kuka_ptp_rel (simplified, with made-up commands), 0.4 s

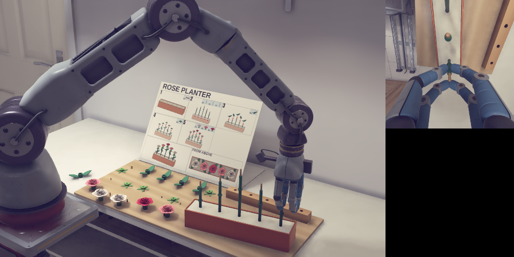R joints 47 49 87 1 42 -57, 673 -463 130, 2 -1 -100, 99 17 2, 2, tips 18 -9 146, 18 9 146, -18 4 146, -18 -7 146. Torso joints 499. Base. Camera -416 -927 802, 76 53 -37, 57 -82 0

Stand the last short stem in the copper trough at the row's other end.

PTP_REL {A1 0.03, A2 1.25, A3 -0.07, A4 0.02, A5 -1.18, A6 -0.05}
GRIP(0.0)
